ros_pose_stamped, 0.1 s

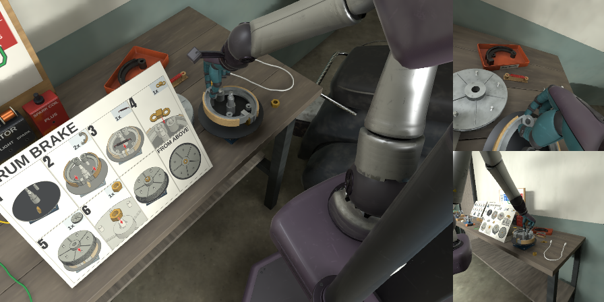R 524 114 102, -7 19 -98, 99 -13 -9, 8, tips 17 30 124, 16 61 125, 6 45 63, -10 43 56, -22 42 51. Base. Camera -120 406 843, 50 -26 -82, -47 -89 0
pose: {position: {x: 0.5238, y: 0.1138, z: 0.1022}, orientation: {x: -0.750, y: -0.654, z: -0.036, w: 0.094}}
gripper: {position: 0.0076}
thumb: {thumb_x: 0.0172, thumb_y: 0.0304, thumb_z: 0.1240}
index: {index_x: 0.0159, index_y: 0.0611, index_z: 0.1246}
middle: {middle_x: 0.0064, middle_y: 0.0450, middle_z: 0.0630}
ring: {ring_x: -0.0104, ring_y: 0.0432, ring_z: 0.0560}
little: {little_x: -0.0219, little_y: 0.0418, little_z: 0.0510}
base: {forward: 0.0000, left: 0.0000, turn_left: 0.000}

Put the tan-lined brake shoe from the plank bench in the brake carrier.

pose: {position: {x: 0.5237, y: 0.1146, z: 0.0975}, orientation: {x: -0.745, y: -0.660, z: -0.030, w: 0.093}}
gripper: {position: 0.0000}
thumb: {thumb_x: 0.0187, thumb_y: 0.0566, thumb_z: 0.1139}
index: {index_x: 0.0194, index_y: 0.0380, index_z: 0.1146}
middle: {middle_x: 0.0064, middle_y: 0.0451, middle_z: 0.0630}
ring: {ring_x: -0.0108, ring_y: 0.0428, ring_z: 0.0554}
little: {little_x: -0.0212, little_y: 0.0410, little_z: 0.0513}
base: {forward: 0.0000, left: 0.0001, turn_left: 0.000}
